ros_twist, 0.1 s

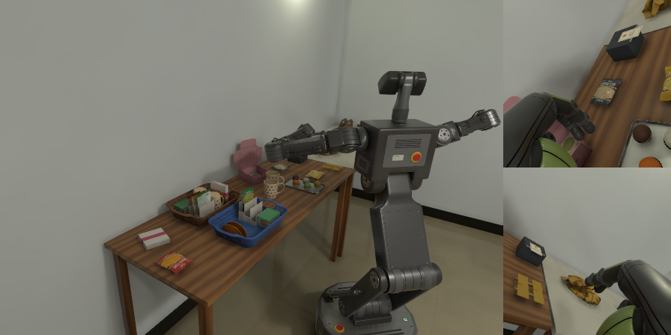R 466 -286 234, 51 24 -82, 74 35 57, 96, tips 15 -10 124, 24 103 125, 7 103 126, -10 41 66, -21 39 60. L 477 282 232, 18 0 -98, -98 -2 -18, 49, tips 15 -15 124, 24 -79 125, 6 -79 125, -10 -40 66, -21 -39 60. Base. Camera -1232 872 830, 92 -17 -36, -17 -98 2

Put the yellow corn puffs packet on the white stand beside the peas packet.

right_twist: {linear: {x: 0.006, y: -0.004, z: -0.004}, angular: {x: 0.00, y: 0.00, z: 0.00}}
right_gripper: {position: 0.096}
right_thumb: {thumb_x: 0.000, thumb_y: 0.000, thumb_z: 0.000}
right_index: {index_x: 0.000, index_y: 0.000, index_z: 0.000}
right_middle: {middle_x: 0.000, middle_y: 0.000, middle_z: 0.000}
right_ring: {ring_x: 0.000, ring_y: 0.000, ring_z: 0.000}
right_little: {little_x: 0.000, little_y: 0.000, little_z: 0.000}
left_twist: {linear: {x: 0.142, y: -0.137, z: -0.092}, angular: {x: -0.40, y: -0.04, z: 0.58}}
left_gripper: {position: 0.096}
left_thumb: {thumb_x: 0.000, thumb_y: 0.063, thumb_z: -0.004}
left_index: {index_x: 0.000, index_y: -0.067, index_z: -0.004}
left_middle: {middle_x: 0.000, middle_y: -0.071, middle_z: 0.001}
left_ring: {ring_x: 0.000, ring_y: 0.000, ring_z: 0.000}
left_little: {little_x: 0.000, little_y: 0.000, little_z: 0.000}
cmd_vel: {linear: {x: 0.000, y: 0.000}, angular: {z: 0.00}}
